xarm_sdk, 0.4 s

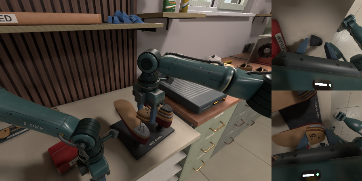R 473 -39 1003, -1 1 -100, -78 -62 0, 55. L 336 126 855, 0 0 -100, -79 -61 0, 55. Base. Head 0 30. Camera 120 1 1316, 87 0 -50, 0 -100 0
right.set_servo_cartesian([472.7, -38.9, 1003.2, 179.9, 0.5, -51.6])
right.set_gripper_position(424)
left.set_servo_cartesian([335.9, 126.0, 855.4, 179.8, 0.1, -52.1])
left.set_gripper_position(427)
base.move(0.0, 0.0, 0.0)
head.move(0.1, 30.0)

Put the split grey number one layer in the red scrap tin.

right.set_servo_cartesian([538.9, -107.7, 1007.9, 180.0, 0.7, -52.1])
right.set_gripper_position(379)
left.set_servo_cartesian([380.1, 71.5, 909.1, 179.9, 0.0, -52.1])
left.set_gripper_position(528)
